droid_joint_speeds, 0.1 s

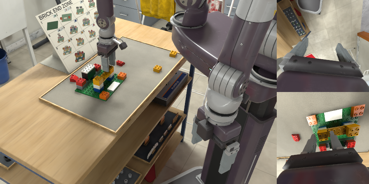R joints 50 62 2 116 0 0 5, 272 -445 87, -1 1 -100, 82 58 0, 46. L joints 17 7 32 122 0 19 -17, 317 265 259, 0 0 -100, 0 100 0, 94. Torso joints 907. Base. Camera 713 592 832, -39 -68 -62, -87 49 1

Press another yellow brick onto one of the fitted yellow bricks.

[0.42, -0.34, 0.22, 0.51, -0.07, -0.39, -0.26, 0.54, -0.02, -0.01, 0.00, 0.01, -0.01, 0.00, 0.03, 0.00, -0.001, 0.000, 0.000, 0.00]
